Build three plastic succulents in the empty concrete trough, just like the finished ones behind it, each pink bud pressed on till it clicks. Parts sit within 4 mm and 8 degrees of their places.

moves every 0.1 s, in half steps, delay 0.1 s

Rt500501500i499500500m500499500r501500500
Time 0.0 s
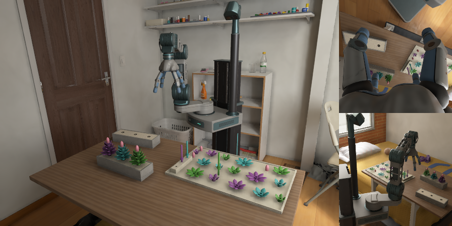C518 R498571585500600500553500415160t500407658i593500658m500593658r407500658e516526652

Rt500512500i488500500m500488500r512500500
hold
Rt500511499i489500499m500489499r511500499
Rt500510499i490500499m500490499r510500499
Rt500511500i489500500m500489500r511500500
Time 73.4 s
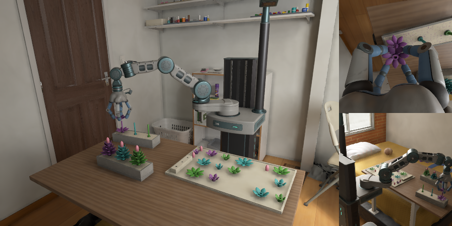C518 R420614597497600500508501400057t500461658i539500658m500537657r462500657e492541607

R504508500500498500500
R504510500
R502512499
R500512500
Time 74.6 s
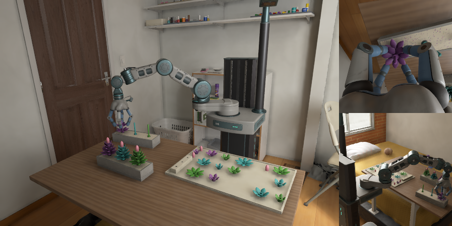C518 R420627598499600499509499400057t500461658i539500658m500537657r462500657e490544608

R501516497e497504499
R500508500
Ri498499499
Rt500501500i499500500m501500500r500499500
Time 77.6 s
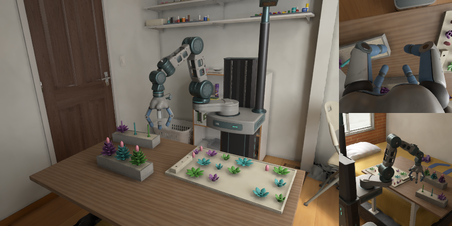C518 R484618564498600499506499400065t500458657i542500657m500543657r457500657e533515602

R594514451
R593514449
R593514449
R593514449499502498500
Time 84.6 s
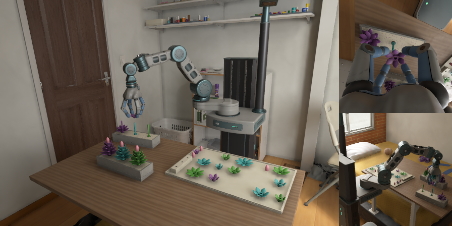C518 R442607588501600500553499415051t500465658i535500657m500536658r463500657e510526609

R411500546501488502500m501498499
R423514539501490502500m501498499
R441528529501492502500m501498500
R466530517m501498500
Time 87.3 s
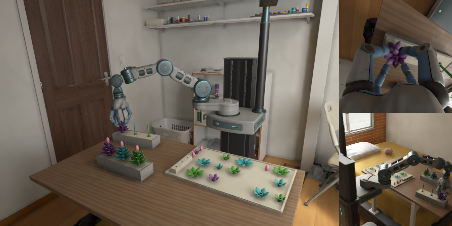C518 R421625599500600500561500421051t500465658i535500657m500535657r463500657e490545610

R500506500
R500504500m501499500
Rt500501500i499500500r501500500
Rt500499500i501500500m500501500r499500500
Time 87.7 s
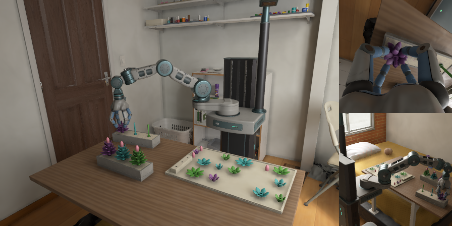C518 R421627599500600500561500421051t500465658i535500657m500536657r463500657e490545610

Rt500496500i504500500m500503500r496500500
Rt500494500i506500500m500505500r494500500
Rt500494500m500506500
Rm500503500r498500500
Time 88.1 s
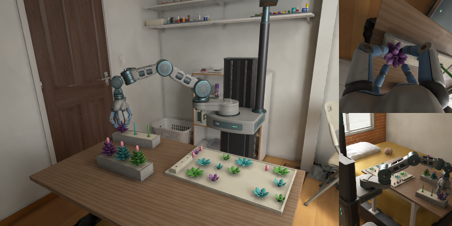C518 R421627599500600500561500421059t500461658i539500657m500539657r459500658e490545610

Rm500502500
Ri501500500
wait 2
R500484500
R503466498t500504500i496500500m500496500r504500500
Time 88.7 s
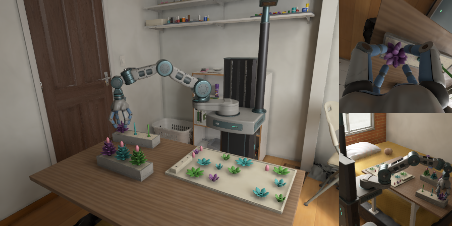C518 R421626599500600500561500421064t500458658i542500657m500542657r458500658e490545610

R510446490500502500500t500502500i498500500m500498500r503500500
R521434476499504498500t500504500i496500500m500496500r504500500e524474498
R542438456499510498500t500502499r503500499
R560452440500514500500t500501500i500500501m500500501r501500500
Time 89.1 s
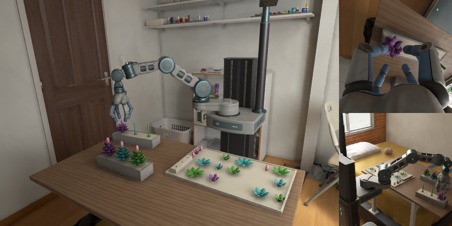C518 R424615595500600500559500419058t500462658i539500657m500539657r462500657e493541610

R572472425502516499500i499500500m500499500
R576488420501518497500
R576500423501518497500
R576506423499518498500t500501500
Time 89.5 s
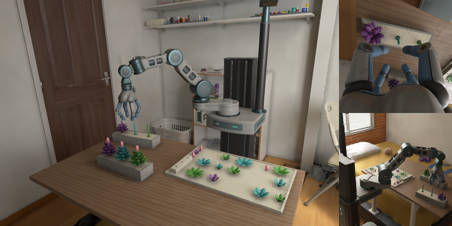C518 R440609579501600500548500412057t500462658i538500657m500538657r462500657e504530604

R575512421499518498500
R576516423499518498500
R576516423499518498500
R576516423499518498500
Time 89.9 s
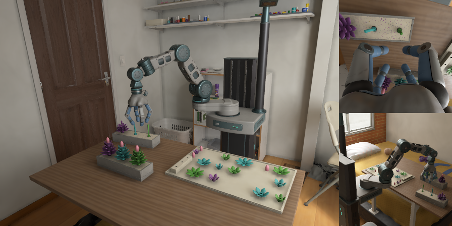C518 R456612563501600500536500407056t500463658i537500657m500538657r462500657e513524598

R573516422501518497500e524494470
R573518422501516497500
R574518424499516498500
R576516423499518498500
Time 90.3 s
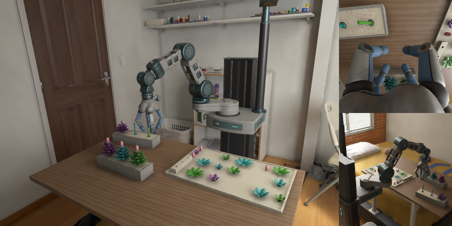C518 R472616546502600500523499403056t500463658i537500657m500538657r462500657e519523591

R576516423499518498500
R576516423499518498500
R576516423499518498500
R574516424499518498500
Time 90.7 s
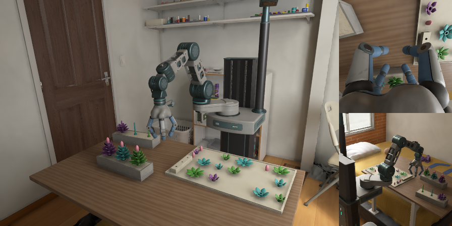C518 R489620529503600499509499400056t500463658i537500657m500538657r462500657e525522582

R573518422499518498500
R576518423499518498500
R576518423499516498500
R574516424499516498500
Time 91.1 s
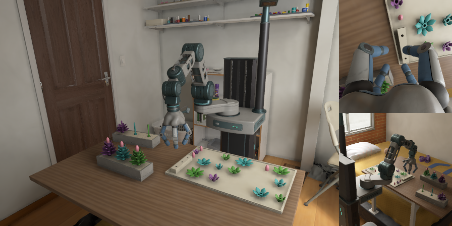C518 R505623512504600499496499400056t500463658i537500657m500538657r462500657e530523571

R574516424501518497500e523518443
R575516421501518497500e523522443
R574518424499518498500
R574518424500518500500
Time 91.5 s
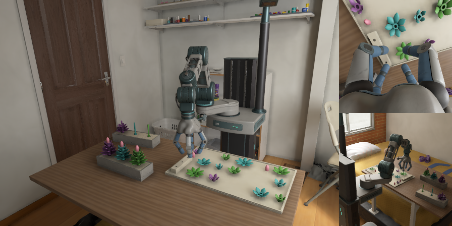C518 R522627496505600499483500401056t500463658i537500657m500538657r462500657e536526558

R574522424500518500500
R570526426499516498500
R558532437499514498500
R547536453499510498500
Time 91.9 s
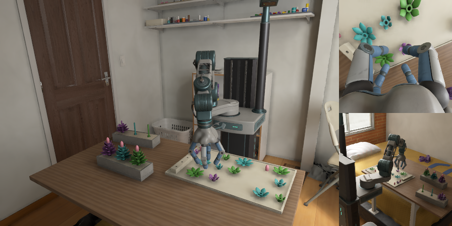C518 R537632480506600499470500404056t500463658i537500657m500538657r462500657e543532545

R529536470497506499500
R513530486498504501500
R502516496
R500504500
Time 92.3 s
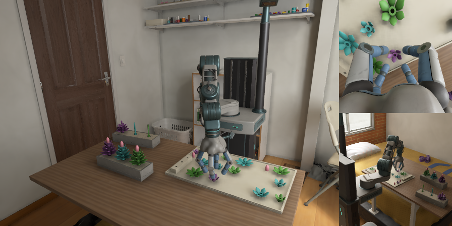C518 R543639474506600498466500406056t500463658i537500657m500538657r462500657e547537537

hold
hold
hold
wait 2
R499508498
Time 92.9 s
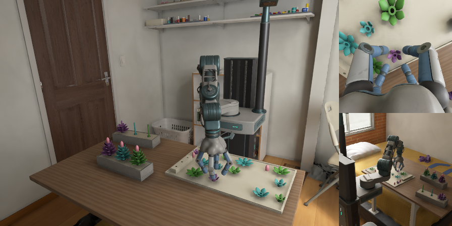C518 R543639474505600498466500406056t500463658i537500657m500538657r462500657e547537536

R497516499499498498500
R497520499
R498520501
R502518499
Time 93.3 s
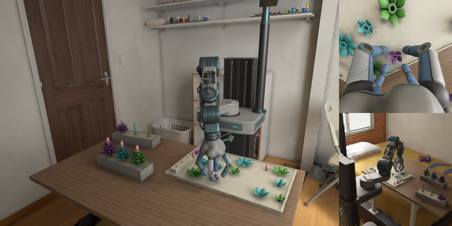C518 R542643474506600498467500406056t500463658i537500657m500538657r462500657e546538536

R503514501
R500506500
hold
Rt500505500i495500500m500495500r505500500
hold
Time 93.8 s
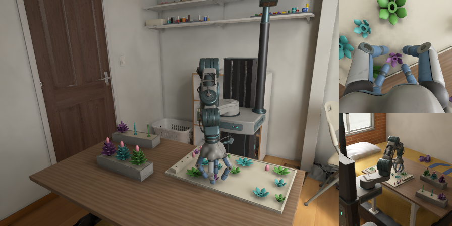C518 R543645474506600498467500406056t500463658i537500657m500538657r462500657e546539534

Rt500505500r505500500
Rt500505500i495500500m500495500r505500500
Rt500505500i495500500m500495500r505500500
Rt500505500r505500500
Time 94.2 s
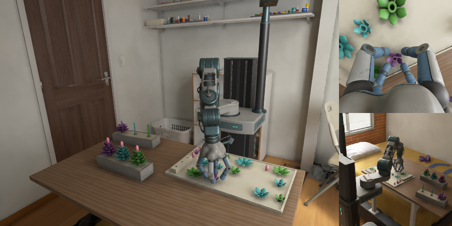C518 R543645474506600498467500406045t500469658i532500657m500532657r467500657e546539534

Rt500500499i495500500m500501500r505500500
Ri501500500r502500500
Rt500503499i497500499m500496499r502500499
hold
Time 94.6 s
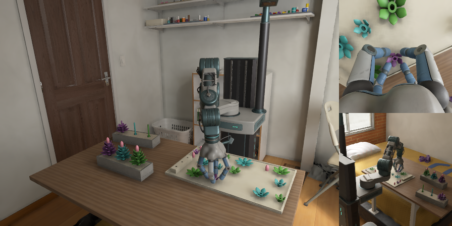C518 R543645474506600498467500406043t500470657i530500658m500532658r471500658e546539534

hold
hold
hold
R500484500
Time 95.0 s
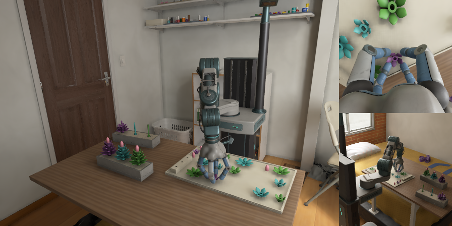C518 R543645474506600498467500406041t500471658i530500658m500531658r471500657e546539534

R498466504
R485452518500498500500
R467446535500496500500
R445452557500492500500
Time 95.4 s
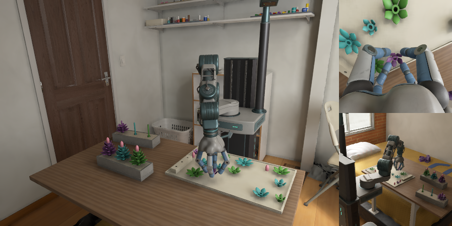C518 R540637476506600497468499405041t500471658i530500658m500531658r471500657e546536538

R430466572500490500500
R424478577502490499500
R424482580502490499500
R424484580502490499500
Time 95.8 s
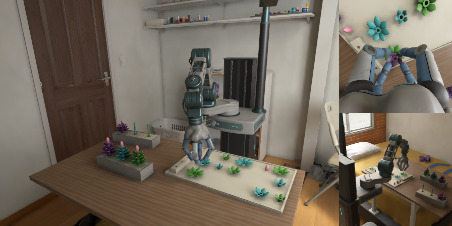C518 R525630491506600498474499403041t500471658i530500658m500531658r471500657e539529551

R422484581500488500500
R422484581501488502500e465490564
R424484580501490502500
R424484580502490499500
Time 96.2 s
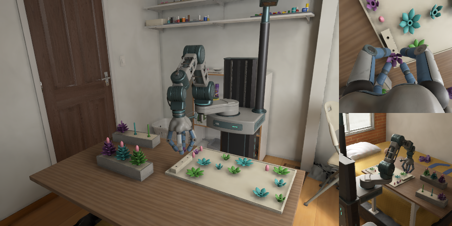C518 R508627509506600498483499401041t500471658i530500658m500531658r471500657e531525565

R424486580502490499500
R422486581500490500500
R422484581500490500500
R423482578500490500500
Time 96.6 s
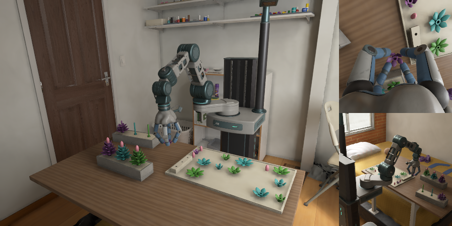C518 R492624526507600498491499400041t500471658i530500658m500531658r471500657e525523577

R424484577501490502500
R424484580501490502500
R424484580503488501500
R421486579503488501500
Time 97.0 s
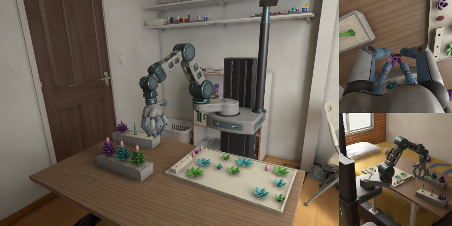C518 R475620544506600499499499400041t500471658i530500658m500531658r471500657e519523587

R421486579501490502500
R424484580500490500500
R424484580502490499500
R423484578503490501500
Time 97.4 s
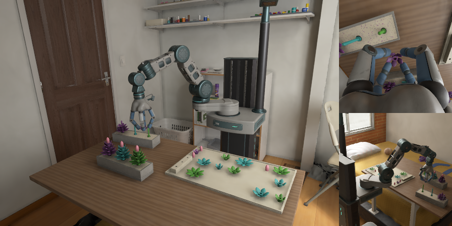C518 R458617561507600500507500400041t500471658i530500658m500531658r471500657e512525594

R424484580501490502500
R424484580500490500500e458532535
R422486581500490500500
R423486578498490501500
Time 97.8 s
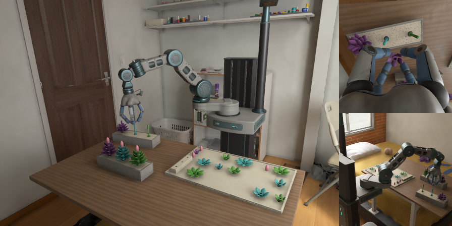C518 R441613578507600501515500401041t500471658i530500658m500531658r471500657e504531601

R426486576498490501500
R434490570498490501500
R441498559498492501500
R460508539500494500500
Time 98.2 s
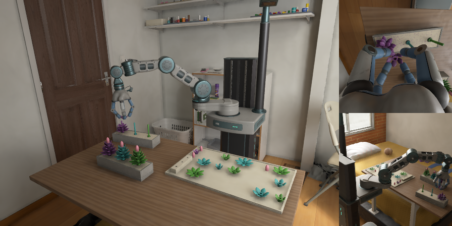C518 R426611594507600500522499402041t500471658i530500658m500531658r471500657e493540607

R478516522
R491512508
hold
hold
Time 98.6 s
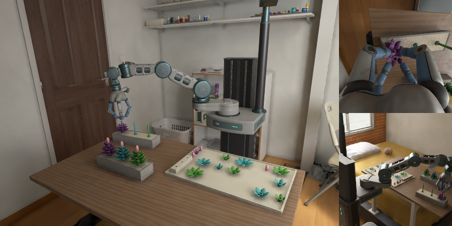C518 R421613599507600501524499403041t500471658i530500658m500531658r471500657e488547609

hold
hold
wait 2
R498502501
R498506501
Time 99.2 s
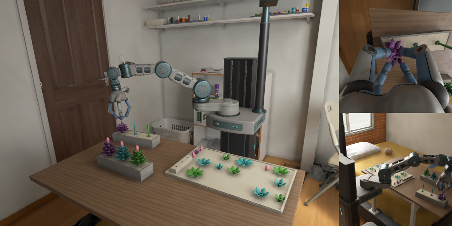C518 R421613599507600501524499403041t500471658i530500658m500531658r471500657e488547609

R500510500
R500510500
R500510500
R500512500
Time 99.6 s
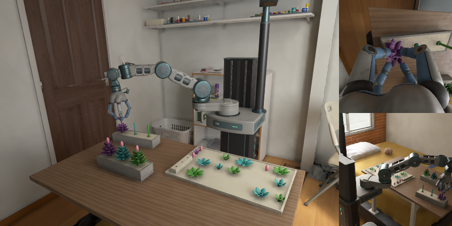C518 R421615599507600501524499403041t500471658i530500658m500531658r471500657e488548609

R500514500499500503500
R500518500498500504500
R501522502
R502526499
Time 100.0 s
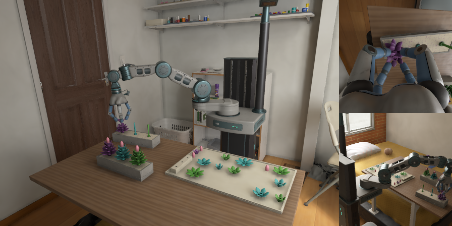C518 R421618599506600500524499403041t500471658i530500658m500531658r471500657e488547610

R502522499
R500514500
R500506500
R500504500t500502499i498500499m500497499r501500500
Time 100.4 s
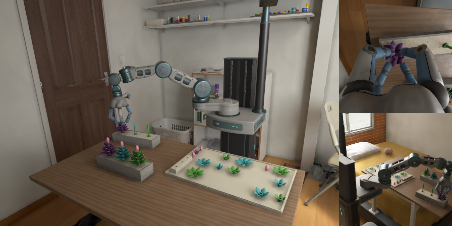C518 R421623599506600500524498403041t500471658i530500658m500531658r471500657e488548610

Rt500501500i499500500m500499500r501500500
Rt500499500i501500500m500501500r499500500
Rt500497500i503500500m500503500r496500500
Rt500495500i505500500m500505500r494500500
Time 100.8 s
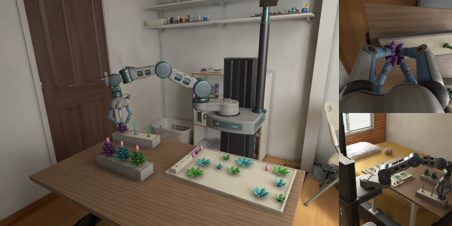C518 R421623599505600500524498403042t500470658i530500658m500532658r471500657e488548610

Rt500494500i506500500m500505500
Ri504500500m500502500r496500500
Rm500500499
Rt500500499
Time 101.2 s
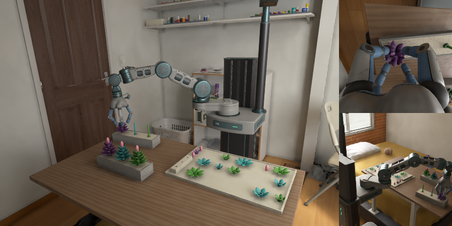C518 R421623599505600500524498403053t500464658i536500658m500537658r465500657e488548610

hold
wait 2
R500484500
R503466498503500501500t500504500i496500499m500496500r503500500
R517450490t500501500m500498499
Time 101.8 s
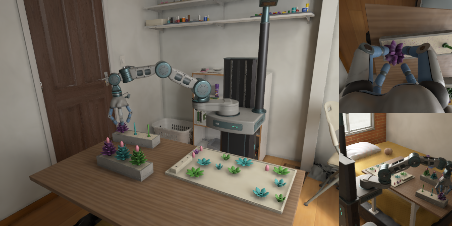C518 R421621599505600500524498403052t500464657i536500658m500536657r465500657e488547610

R534444479t500503500i496500500m500497500r503500500
R559454466t500501500i497500500
R582470454i499500500
R594488447i498500499m500499500r503500499
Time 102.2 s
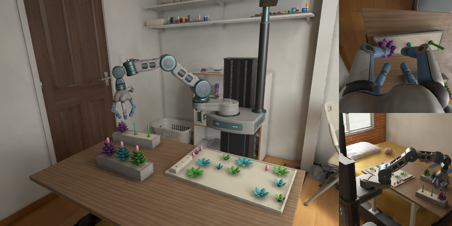C518 R431611593505600501524500403046t500467657i532500657m500532657r468500657e495538609

R595502448t500499500i499500500m500501500r501500500e566450499
R593512449t500501500i498500500m500498500r502500500e560462500
R595514448r501500500
R595516444t500501500
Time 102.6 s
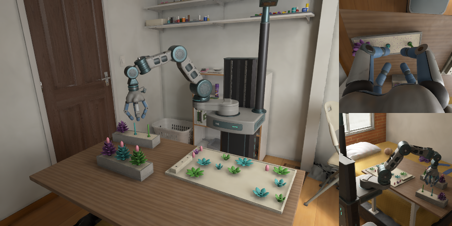C518 R451612582504600501524500403045t500468657i530500657m500532657r469500657e510526608

R593518445i502500500m500501500r499500500
R592520448
R593518449
R594518447
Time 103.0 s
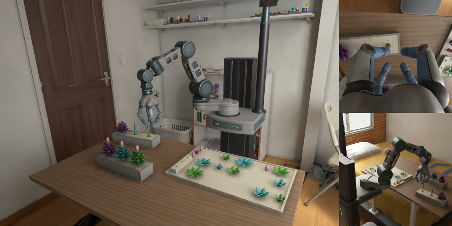C518 R471616571505600501524500403044t500468657i531500657m500532657r469500657e522520606

R594518447
R592518448
R592518448
R592518448
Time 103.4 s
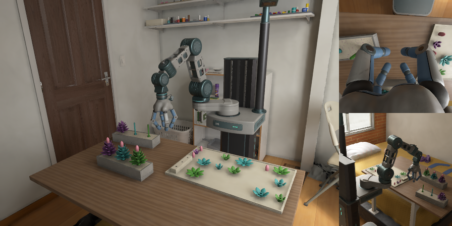C518 R492620559505600501524500403045t500468657i532500657m500532657r469500657e531517603

R592518448
R592522448
R592526448
R589534450e511504462
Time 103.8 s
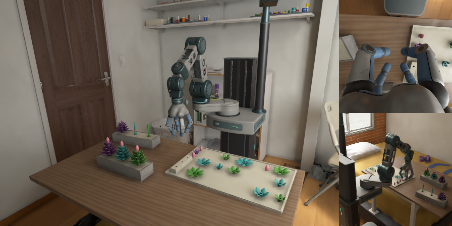C518 R512624548505600501524500403045t500468657i532500657m500532657r469500657e537515598

R582542454
R565548465
R549550472500500500500
R528544484
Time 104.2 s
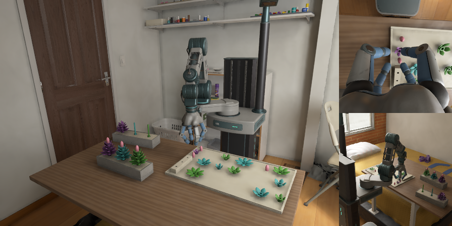C518 R528634539505600501524500403045t500468657i532500657m500532657r469500657e539517588

R510534494
R502518499
hold
hold
